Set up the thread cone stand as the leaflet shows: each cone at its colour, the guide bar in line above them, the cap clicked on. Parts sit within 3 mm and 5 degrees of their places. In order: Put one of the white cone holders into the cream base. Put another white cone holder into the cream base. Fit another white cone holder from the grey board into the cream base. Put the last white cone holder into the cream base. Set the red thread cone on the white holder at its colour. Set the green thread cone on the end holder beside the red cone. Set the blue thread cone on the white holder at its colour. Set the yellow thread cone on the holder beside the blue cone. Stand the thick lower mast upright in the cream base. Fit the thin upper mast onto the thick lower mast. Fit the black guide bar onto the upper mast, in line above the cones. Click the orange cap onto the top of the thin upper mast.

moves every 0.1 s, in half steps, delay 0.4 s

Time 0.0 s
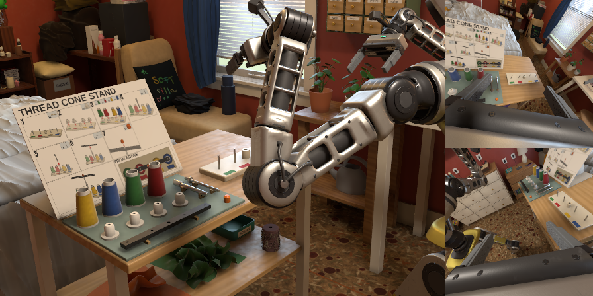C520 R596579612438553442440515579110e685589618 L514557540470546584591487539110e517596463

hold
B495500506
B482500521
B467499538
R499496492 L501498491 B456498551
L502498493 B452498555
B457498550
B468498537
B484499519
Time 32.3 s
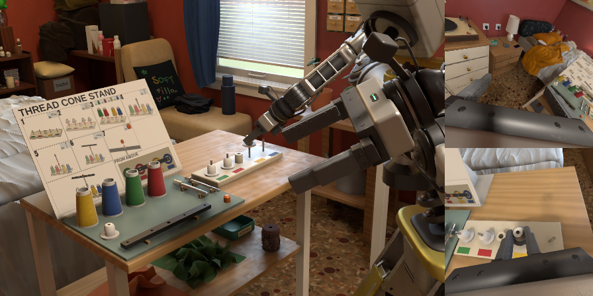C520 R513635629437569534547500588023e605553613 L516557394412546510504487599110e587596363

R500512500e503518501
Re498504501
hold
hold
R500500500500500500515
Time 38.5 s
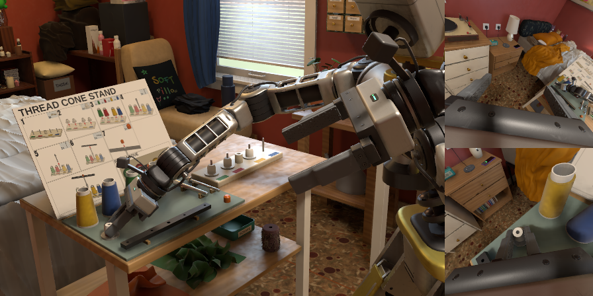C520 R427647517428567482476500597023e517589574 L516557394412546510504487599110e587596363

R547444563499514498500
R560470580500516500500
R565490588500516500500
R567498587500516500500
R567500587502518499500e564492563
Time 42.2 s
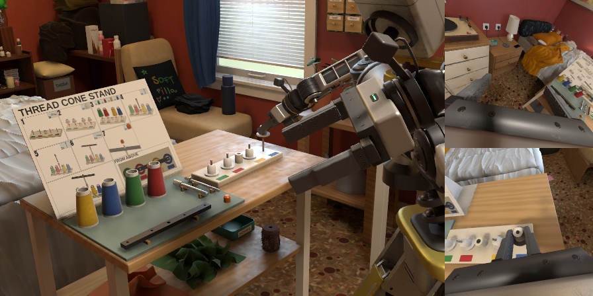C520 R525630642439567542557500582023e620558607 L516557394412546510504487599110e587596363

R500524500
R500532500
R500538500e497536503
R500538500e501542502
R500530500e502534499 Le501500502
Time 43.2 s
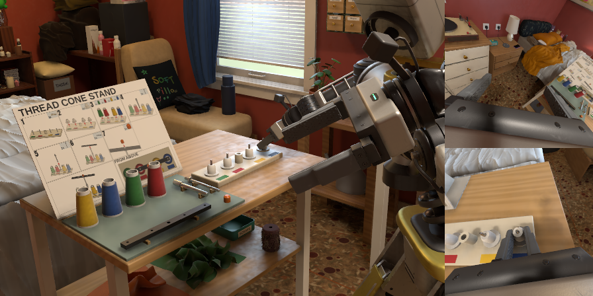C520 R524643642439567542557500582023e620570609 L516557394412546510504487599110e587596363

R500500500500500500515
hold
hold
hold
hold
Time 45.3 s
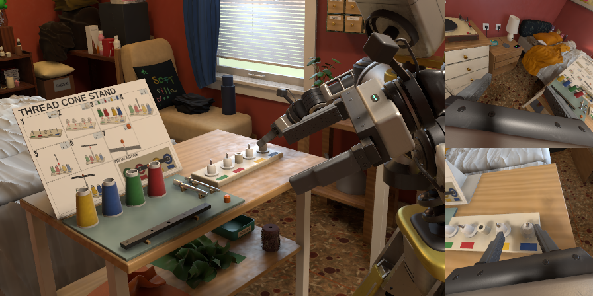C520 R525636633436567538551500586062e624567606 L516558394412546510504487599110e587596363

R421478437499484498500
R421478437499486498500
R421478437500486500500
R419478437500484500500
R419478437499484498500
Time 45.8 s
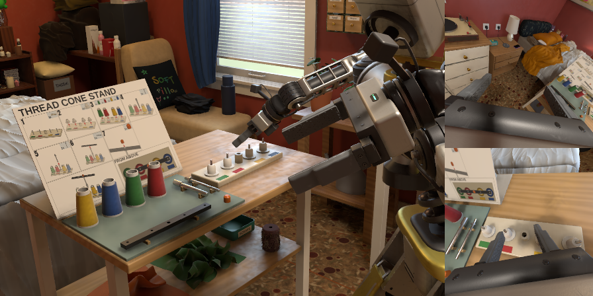C520 R504629615432568527537499593062e608568614 L516557394412546510504487599110e587596363

R421482437499484498500
R421488437500484500500
R419496437498484501500
R418502436497484499500
R421508437500486500500e409500476
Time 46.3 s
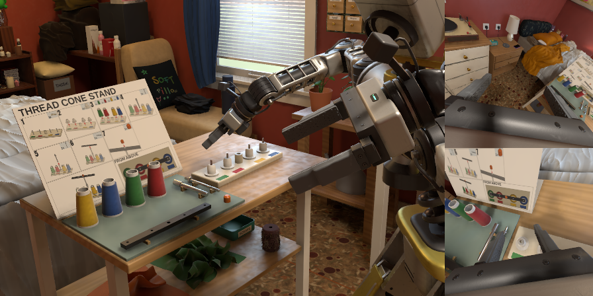C520 R482623598430570517523499597062e584570619 L516557394412546510504487599110e587596363

R427512441500486500500e417502470
R443510454500488500500e441504476
R461510468500492500500
R481506484
hold
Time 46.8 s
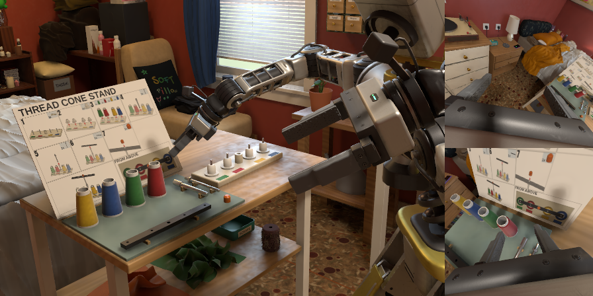C520 R459623580429570506508500600062e558572614 L516557394412546510504487599110e587596363

hold
hold
hold
hold
hold
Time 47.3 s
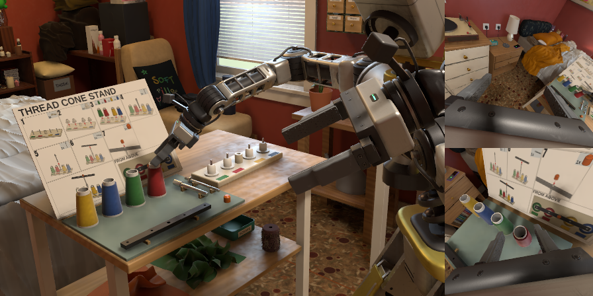C520 R450624572429570501502500600062e548573610 L516557394412546510504487599110e587596363

R494514500
R490526502
R490532502
R491532499
R491528499
R494524500
R496514501
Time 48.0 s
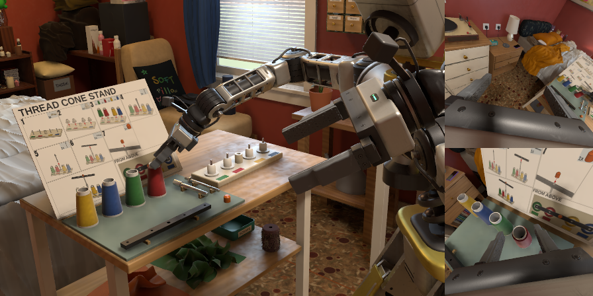C520 R448628573429570501502500600062e547574609 L516557394412546510504487599110e587596363

hold
hold
R500500500500500500460
R500500500500500500460
R500500500500500500460
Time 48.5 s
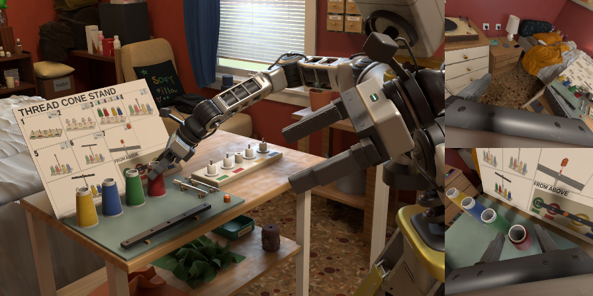C520 R447634572429570501502500600062e545576608 L516557394412546510504487599110e587596363

R500500500500500500490
R500500500499500498490
R500500500499500498490
R500500500500500500500
hold
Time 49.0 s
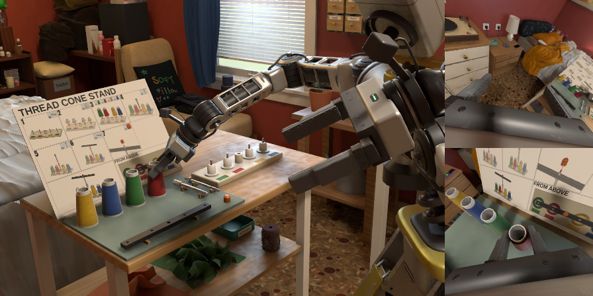C520 R447634572429570501502500600039e545576608 L516557394412546510504487599110e587596363

hold
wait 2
R500480500
R503456503500502500500
R513434510500504500500
R526426522500506500500
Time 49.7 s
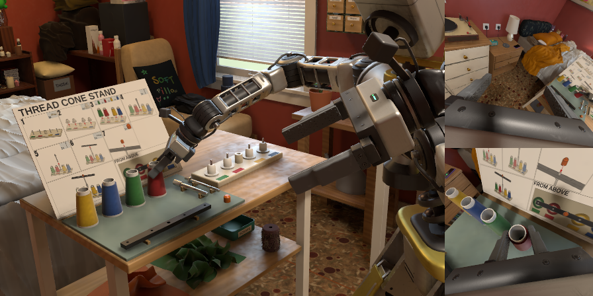C520 R447634572429571501502500600039e545576608 L516557394412546510504487599110e587596363

R548440539500510500500
R564460552500512500500
R573480559500514500500
R576492562500514500500
R578498562500514500500
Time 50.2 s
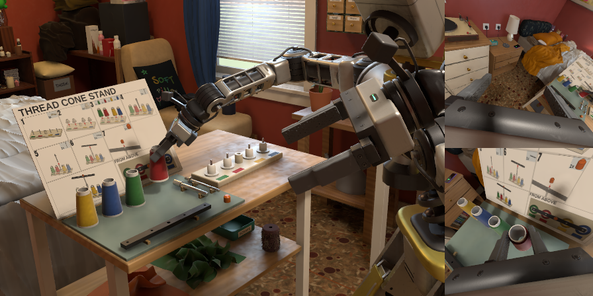C520 R451620576429571504506500600039e553572612 L516557394412546510504487599110e587596363

R578498562500514500500
R576498562500514500500
R576498562499514498500
R575500559501514497500e587502496 Le500500500
R569504554502512499500e580506490
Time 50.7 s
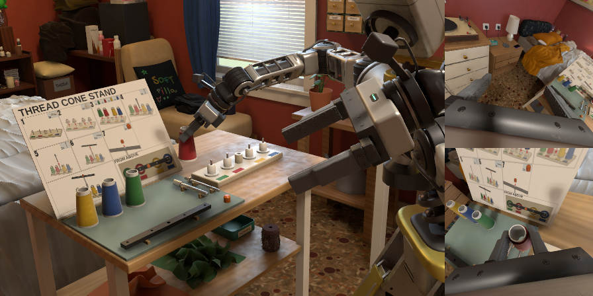C520 R470616591430570512517500598039e572570618 L516557394412546510504487599110e587596363

R551514542500510500500
R534520527
R516514513500502500500
hold
hold
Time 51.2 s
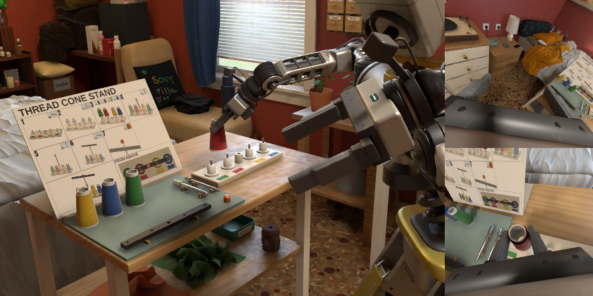C520 R492616609433571522531500595039e599570617 L516557394412546510504487599110e587596363

hold
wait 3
R501506497
R500514496502500499500
R499520498
R500522500
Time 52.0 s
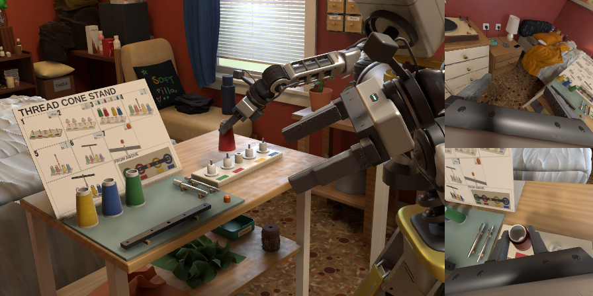C520 R495618611433571523532500595039e601570616 L516557394412546510504487599110e587596363

R502532499
R500540500
R500536500
R502524499
R502512499
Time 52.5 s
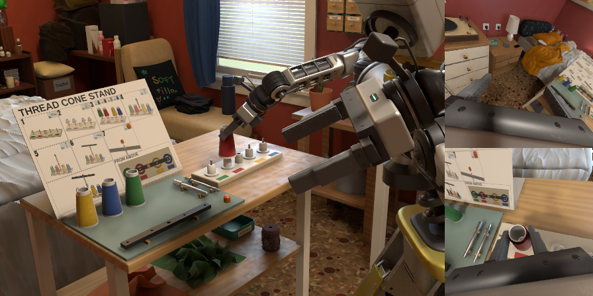C520 R495625611434571524532499595039e600570617 L516557394412546510504487599110e587596363

hold
hold
hold
R500498500501500502515
hold
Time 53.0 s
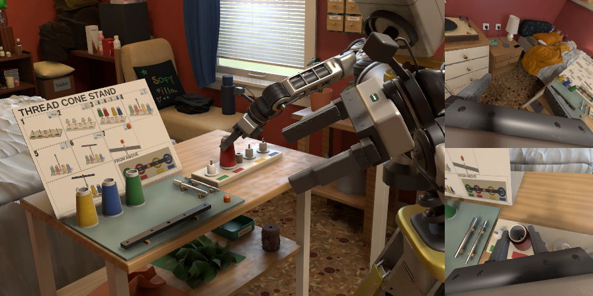C520 R495630611434571524532499595039e598570617 L516557394412546510504487599110e587596363

R500500500
hold
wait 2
R507480497
R512456493500498500500
R505440479500494500500
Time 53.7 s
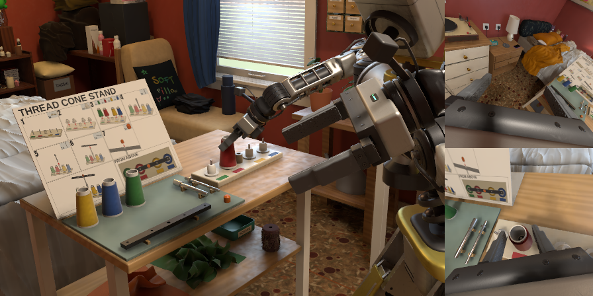C520 R495630611433570524532499595054e598570617 L516557394412546510504487599110e587596363

R487440462500490500508
R456466449500488500500
R429496440500488500500
R417508436498488501500
R417510436498486501500
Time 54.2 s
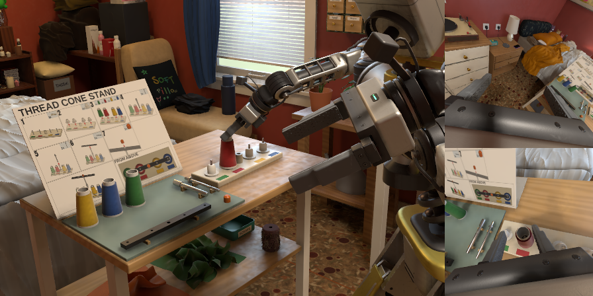C520 R496620607432570522530499596054e602569616 L516557394412546510504487599110e587596363

R418510436501486502500
R418510436501486502500
R418510436499486503500e405502482
R418510436499486503500e409498476
R419510437501486502500
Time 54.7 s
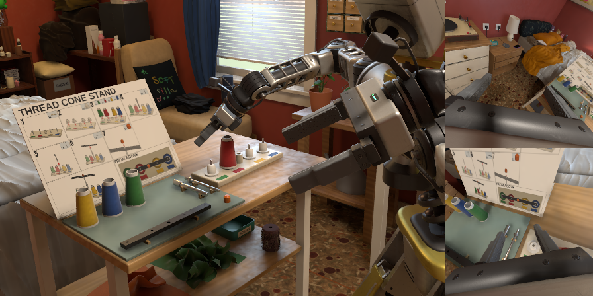C520 R476619590430570513517500598062e580570618 L516557394412546510504487599110e587596363

R419510437500486500500
R421510437500486500500
R424508440499488503500
R440506453499490503500
R460504469500492500500
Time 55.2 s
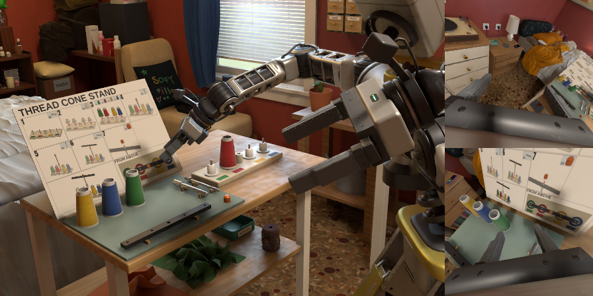C520 R453622573428569503504500600062e554571613 L516557394412546510504487599110e587596363

R479502485
hold
hold
hold
hold
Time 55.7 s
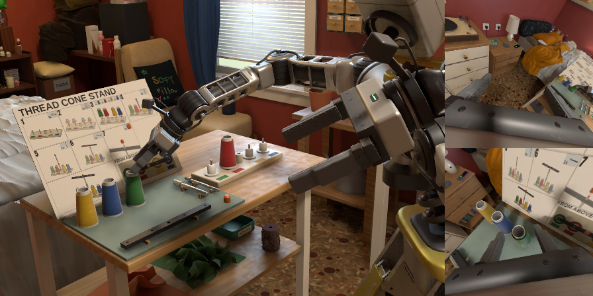C520 R437624559428569496495500600062e535573601 L516557394412546510504487599110e587596363

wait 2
R498514501
R494528500e493506494
R491534499e490506491
R491530499
R493530498
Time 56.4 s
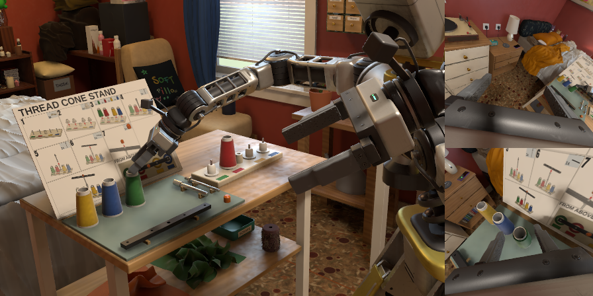C520 R437624559428569496495500600062e535573601 L516557394412546510504487599110e587596363

R494524500
R496514500
hold
hold
R502500499501500502460
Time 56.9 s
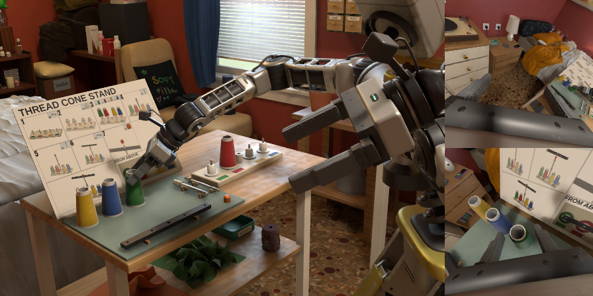C520 R435632559428569496495500600062e533576599 L516557394412546510504487599110e587596363

R502500499501500502460
R500500500500500500460
R500500500500500500490
R500500500500500500490
R500500500500500500490
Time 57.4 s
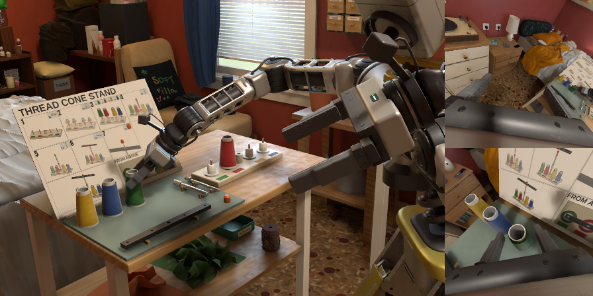C520 R435634559427569496495500600039e533577599 L516557394412546510504487599110e587596363

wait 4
R504478505
R513456512500502500500
R539452532500506500500
R563460550498510501500
R576470562498514501500
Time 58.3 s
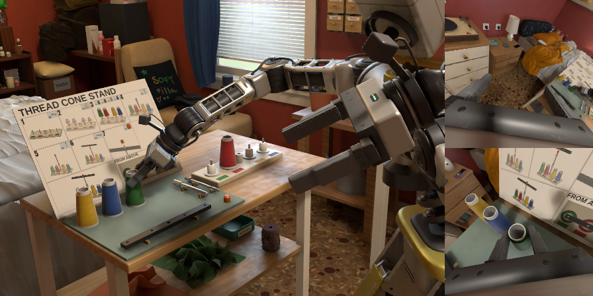C520 R434634559427569496495500600039e533577599 L516557394412546510504487599110e587596363

R582476564500514500500
R582480566502514499500e583484540
R582480566499514498500
R582480566499514498500
R582482566500514500500
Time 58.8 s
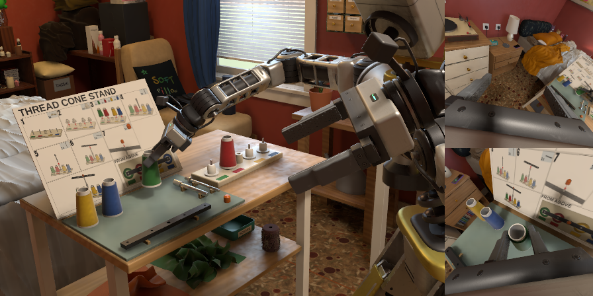C520 R447624569427568501502500600039e546573609 L516557394412546510504487599110e587596363

R582482564500512500500
R578486562500512500500
R559500545500510500500
R535516529502506499500
R517516515
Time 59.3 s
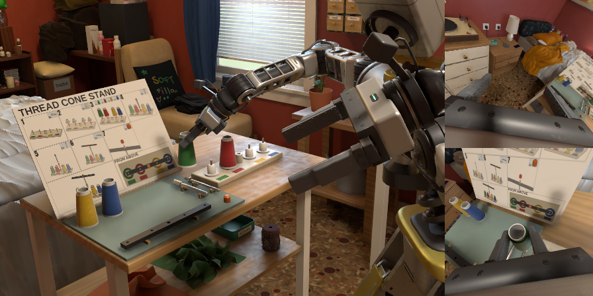C520 R470618587428569511515500599039e571570618 L516557394412546510504487599110e587596363

hold
hold
hold
hold
hold
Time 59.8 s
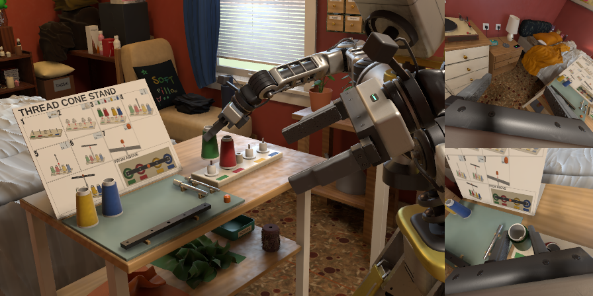C520 R484619598429569516522500598039e588570618 L516557394412546510504487599110e587596363

hold
R500506500
R502514499
R502520499
R501524497
R500532500
R500540500
R502534499
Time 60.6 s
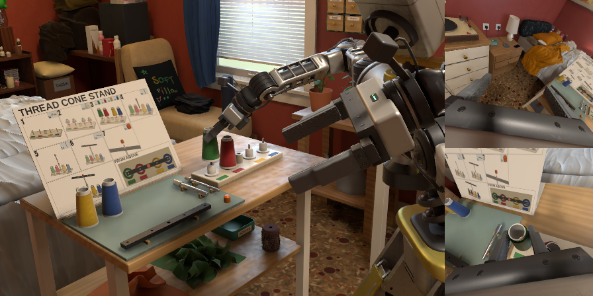C520 R484620598429569516522500598039e588570618 L516557394412546510504487599110e587596363

R502522499
R500510500
hold
R500500500
hold
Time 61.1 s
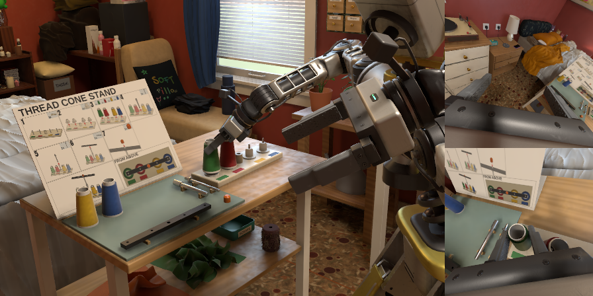C520 R484630598429569516522500598039e585570618 L516557394412546510504487599110e587596363

R500500500500500500515
hold
hold
hold
hold
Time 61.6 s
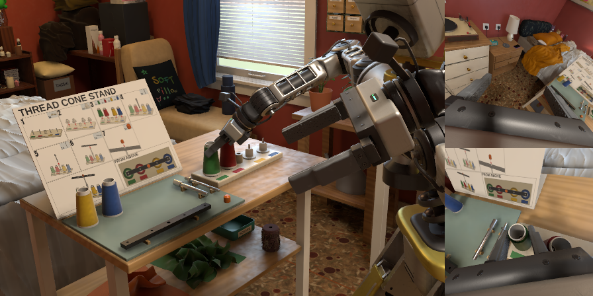C520 R484630598429569516522500598039e585570618 L516557394412546510504487599110e587596363

hold
R508478499
R514456492500498500500
R505440479500496500500
R485440463500492500508
R453466448500488500500
R427496441501488502500
R415508437501490502500
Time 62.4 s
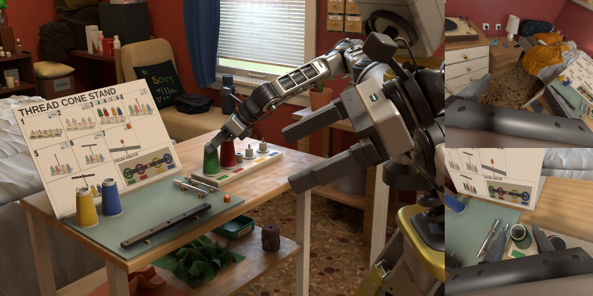C520 R486624597429569516521500598054e588570618 L516557394412546510504487599110e587596363

R416510434500488500500e397502485
R418510434498488501500e402500476
R418508436499488503500e408502470
R418510436501488502500e412504464
R417510436501488502500e414504457
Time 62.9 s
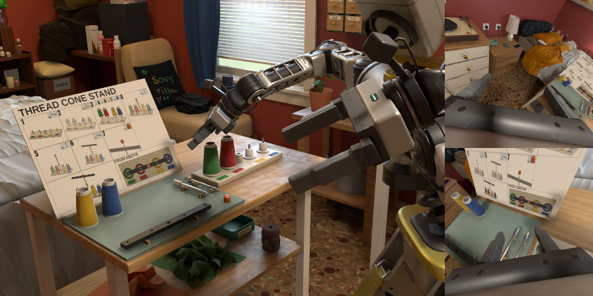C520 R469619581427568508511500599062e565571616 L516557394412546510504487599110e587596363

R417510436499488503500e418506451
R418510436499488503500e425508448
R419510437501488502500e427508441
R423508440501488502500e435504440
R438506452498490501500
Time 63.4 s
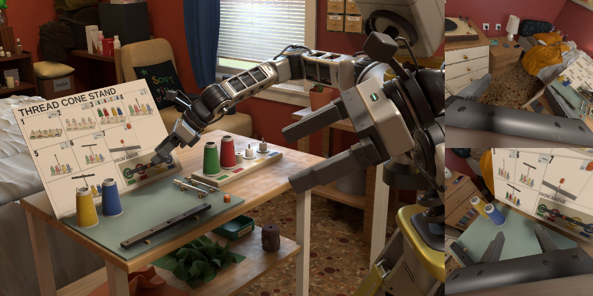C520 R448621565426568501501500600062e545572608 L516557394412546510504487599110e587596363

R457504468498494501500
R479502485
R494502496
hold
hold
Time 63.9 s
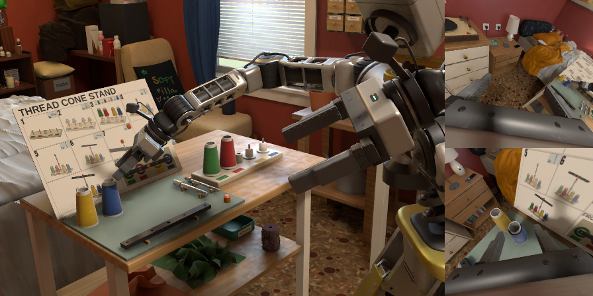C520 R427624549426567492490500599062e526573593 L516557394412546510504487599110e587596363

hold
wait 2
R496514500
R491526499
R491532499
R492532501
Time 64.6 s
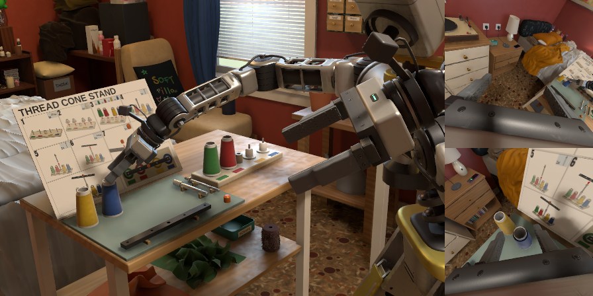C520 R425624546426567491489501599062e524574590 L516557394412546510504487599110e587596363

R493530498
R493524498
R496514500
hold
hold
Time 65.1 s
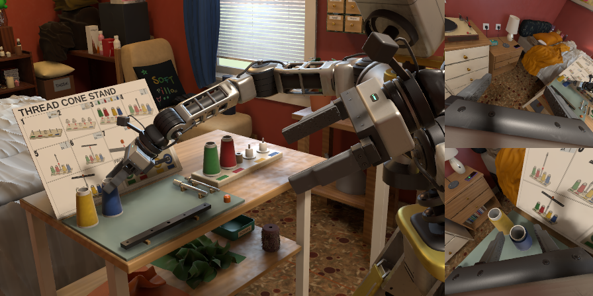C520 R422632546426567491489501599062e523578587 L516557394412546510504487599110e587596363

R500500500500500500460
R500500500500500500460
R500500500500500500460
R500500500500500500490
R500500500500500500490
R500500500500500500490
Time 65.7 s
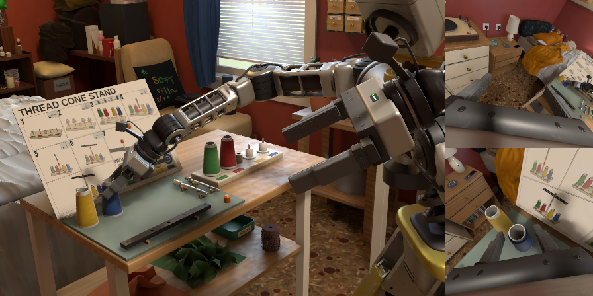C520 R422634546426567491489501599044e522579586 L516557394412546510504487599110e587596363

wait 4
R500476500
R501448502500502500500
R507420508500506500500e506458515
R517410517502508499500e513452523
R536418535500510500500e529462540
R554436554500514500500e547474552
